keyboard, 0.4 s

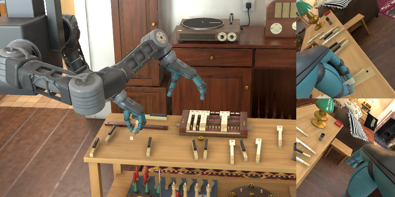R 108 673 1619, 0 100 0, 98 0 -18, 96, tips 15 -12 123, 21 106 124, 4 106 125, -13 107 122. L -91 914 1837, 0 100 0, -98 0 18, 8, tips 15 -35 125, 24 -58 126, 6 -58 125, -10 -43 56. Base. Camera 1019, -2 39 92, 100 4 0

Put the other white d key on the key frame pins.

L> d56 w21 x8
